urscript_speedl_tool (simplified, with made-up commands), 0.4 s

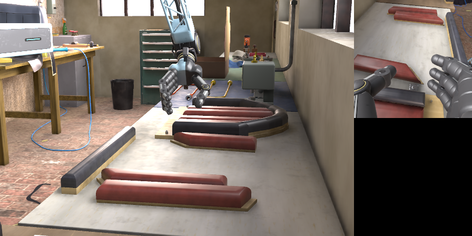R 19 266 1424, -6 59 -81, -100 1 8, 69, tips 0 -47 176, 30 45 178, 0 45 178, -30 45 178. Camera 394, 0 22 98, 100 0 0

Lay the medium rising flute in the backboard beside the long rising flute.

speedl(in_tool([0.099, -0.020, 0.139, -0.56, -0.16, 0.42]), a=5)
rq_move(140)
set_thumb([0.000, 0.000, 0.000])
set_index([0.000, 0.000, 0.000])
set_middle([0.000, 0.000, 0.000])
set_ring([0.000, 0.000, 0.000])
